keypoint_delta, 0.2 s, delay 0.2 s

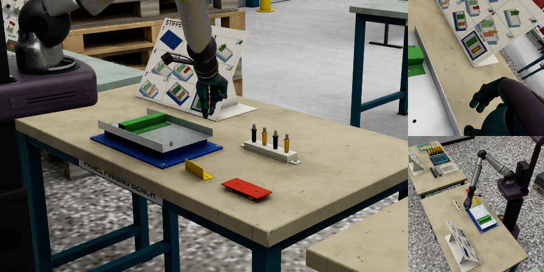R -3 554 1822, 0 100 1, 22 -1 97, 28, tips 15 27 124, 23 70 125, 6 70 125, -10 40 65, -21 39 59. Camera 653, -1 32 95, 100 2 0

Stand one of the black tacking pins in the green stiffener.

R571501479487499507513500487t501503499i500497500m500497500r500500500l500500500
